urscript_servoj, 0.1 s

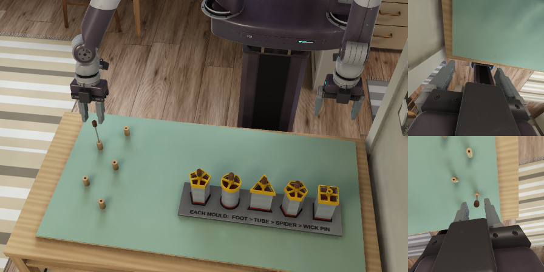R joints 49 40 36 69 22 27 -68, 403 -531 1004, 23 0 -97, 0 -100 0, 39. L joints -3 -4 63 105 0 16 3, 312 174 1039, 0 0 -100, 0 -100 0, 94. Torso joints 877. Base. Camera 1284 -67 2018, -64 -9 -76, -14 99 0
servoj([0.8616, 0.7067, 0.6212, 1.2108, 0.3778, 0.4766, -1.1848]) # right
rq_move(150) # right
servoj([-0.0546, -0.0784, 1.0923, 1.8408, 0.0073, 0.2850, 0.0472]) # left
rq_move(0) # left
set_torso([0.877])
set_base([0.000, 0.000, 0.0000])

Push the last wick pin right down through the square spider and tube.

servoj([0.8620, 0.7474, 0.6322, 1.1845, 0.3981, 0.4523, -1.2081]) # right
servoj([-0.0542, -0.0785, 1.0925, 1.8409, 0.0083, 0.2847, 0.0459]) # left
set_base([0.000, 0.000, 0.0003])
